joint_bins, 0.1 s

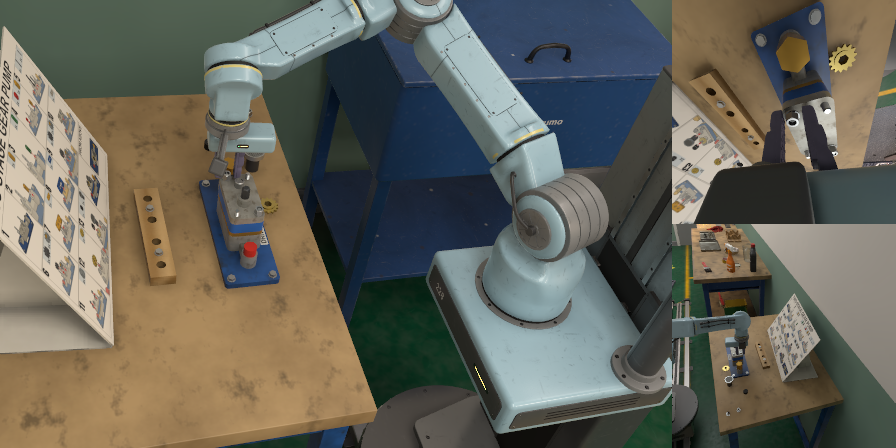R joints -110 -65 -103 97 -92 90 91, 530 -258 102, 0 0 -100, -99 12 0, 19. Torso joints 524. Camera 821 788 1071, -32 -65 -69, -94 28 17

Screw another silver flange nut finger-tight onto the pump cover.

127 128 128 128 128 128 91 67 128
